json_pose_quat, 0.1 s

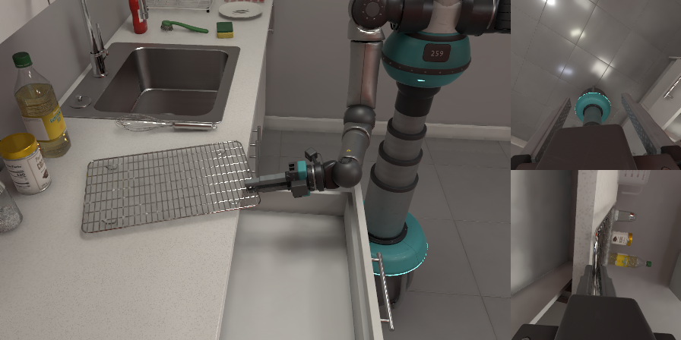R 404 -454 927, 5 -98 -20, 1 -20 98, 10. L 430 228 1141, 0 -1 -100, 59 -81 1, 80. Camera 1187 -376 1631, -77 -7 -64, -9 100 0
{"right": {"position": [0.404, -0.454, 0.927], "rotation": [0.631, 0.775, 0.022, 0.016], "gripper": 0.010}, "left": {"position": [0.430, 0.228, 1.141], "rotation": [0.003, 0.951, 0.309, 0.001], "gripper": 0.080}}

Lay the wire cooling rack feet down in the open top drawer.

{"right": {"position": [0.405, -0.455, 0.935], "rotation": [0.619, 0.785, 0.019, 0.018], "gripper": 0.000}, "left": {"position": [0.430, 0.228, 1.142]}}
